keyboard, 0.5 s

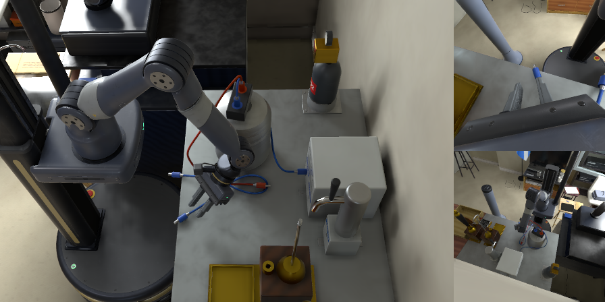R -141 1258 638, -57 73 -37, -55 -1 84, 31. Base. Camera 2097, -4 83 55, 100 4 0

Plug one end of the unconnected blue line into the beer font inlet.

> a14 f14 w3 k1 e5 j1
